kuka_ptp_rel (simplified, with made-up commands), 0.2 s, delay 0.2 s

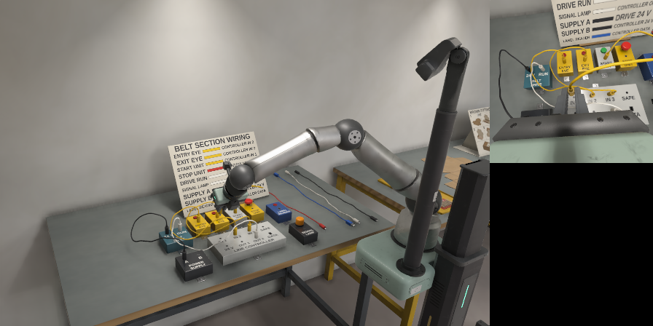R joints -63 46 14 69 -54 65 98, 382 605 174, 62 -1 -78, -2 -100 0, 12. Torso joints 515. Base. Camera -738 1179 882, 79 -47 -39, -50 -87 3

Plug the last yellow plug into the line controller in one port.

PTP_REL {A1 -0.43, A2 1.66, A3 -0.73, A4 0.33, A5 -0.73, A6 -1.49, A7 1.64}
GRIP(0.0)
